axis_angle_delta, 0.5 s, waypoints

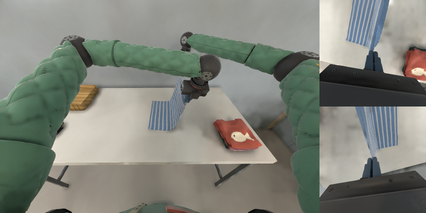R 880 -148 1082, -12 11 -99, 1 99 11, 3. L 580 -145 1081, 31 11 -95, 0 -99 -12, 2. Base. Head 0 42. Camera 149 -3 1432, 74 0 -68, 0 -100 0

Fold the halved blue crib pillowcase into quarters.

right position: 0.1 -4.3 -5.6; rotation: 0.80 0.55 0.23 1.2; gripper: 0.5
left position: -0.1 -4.4 -5.7; rotation: 0.58 0.81 0.02 1.8; gripper: 0.0
